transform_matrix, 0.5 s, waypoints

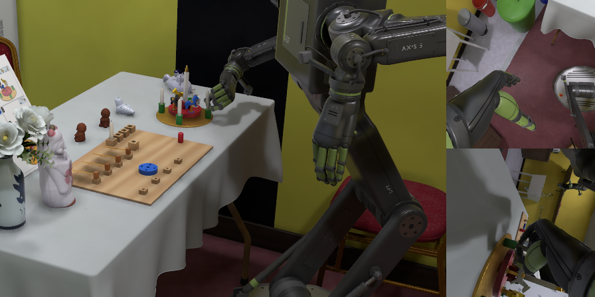R 194 -474 784, 85 16 -51, -17 98 2, 2, tips 17 33 106, 19 54 108, 6 45 65, -10 43 57, -22 41 52. L 140 430 1030, -46 -32 -83, -68 -47 56, 96, tips 15 12 123, 21 -106 124, 4 -106 125, -13 -107 122, -28 -104 102. Base. Camera 721 1685 1635, -24 -88 -41, -97 24 6
right matrix: -0.503 -0.173 0.847 0.194 -0.075 0.985 0.157 -0.474 -0.861 0.016 -0.509 0.784; gripper: 0.002; thumb: 0.017 0.033 0.106; index: 0.019 0.054 0.108; middle: 0.006 0.045 0.065; ring: -0.010 0.043 0.057; little: -0.022 0.041 0.052
left matrix: 0.569 -0.678 -0.465 0.140 -0.822 -0.471 -0.319 0.430 -0.003 0.564 -0.826 1.030; gripper: 0.096; thumb: 0.015 0.012 0.123; index: 0.021 -0.106 0.124; middle: 0.004 -0.106 0.125; ring: -0.013 -0.107 0.122; little: -0.028 -0.104 0.102
base: 0.000 0.000 0.000

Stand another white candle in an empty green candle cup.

right matrix: -0.503 -0.173 0.846 0.193 -0.075 0.985 0.157 -0.475 -0.861 0.016 -0.509 0.781; gripper: 0.000; thumb: 0.017 0.034 0.105; index: 0.020 0.050 0.105; middle: 0.006 0.045 0.064; ring: -0.010 0.043 0.056
